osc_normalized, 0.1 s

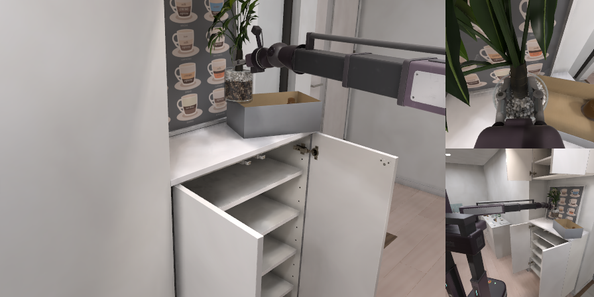R 576 -837 268, 58 -78 -24, -81 -59 -1, 25. Camera 634 598 483, 0 -94 -34, -100 0 1

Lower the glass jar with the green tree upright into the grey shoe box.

[-0.101, -0.093, 0.001, 0.011, -0.004, -0.064, 1.00]
